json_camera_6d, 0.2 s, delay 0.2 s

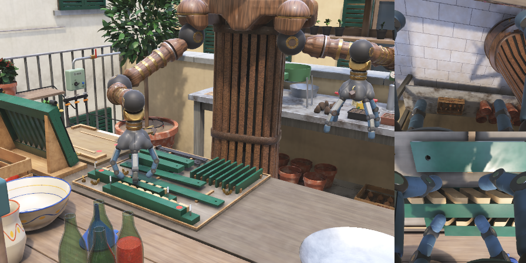R -235 161 1649, -2 96 29, 17 29 -94, 82, tips 0 -51 179, 51 0 179, -1 51 179, -49 -1 179. L 588 -22 1658, -1 95 31, -95 9 -29, 195, tips 0 110 179, 110 0 179, 0 -110 179, -110 0 179. Base. Camera 728, 1 -95 -31
{"right": {"position": [-0.235, 0.161, 1.649], "rotation": [0.986, -0.026, 0.165, 0.166, 0.287, -0.943], "gripper": 0.082, "thumb": [0.000, -0.051, 0.179], "index": [0.051, 0.000, 0.179], "middle": [-0.001, 0.051, 0.179], "ring": [-0.049, -0.001, 0.179]}, "left": {"position": [0.588, -0.022, 1.658], "rotation": [0.305, 0.297, -0.905, -0.952, 0.089, -0.292], "gripper": 0.195, "thumb": [0.000, 0.110, 0.179], "index": [0.110, 0.000, 0.179], "middle": [0.000, -0.110, 0.179], "ring": [-0.110, 0.000, 0.179]}, "base": [0.000, 0.000, 0.000]}

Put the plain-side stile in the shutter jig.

{"right": {"position": [-0.251, 0.146, 1.620], "rotation": [0.986, -0.047, 0.159, 0.166, 0.302, -0.939], "gripper": 0.084, "thumb": [0.000, -0.051, 0.179], "index": [0.051, 0.000, 0.178], "middle": [-0.001, 0.052, 0.179], "ring": [-0.052, 0.001, 0.179]}, "left": {"position": [0.588, -0.022, 1.657], "rotation": [0.305, 0.298, -0.905, -0.952, 0.090, -0.292], "gripper": 0.195, "thumb": [0.000, 0.110, 0.179], "index": [0.110, 0.000, 0.179], "middle": [0.000, -0.110, 0.179], "ring": [-0.110, 0.000, 0.179]}, "base": [0.000, 0.000, 0.000]}
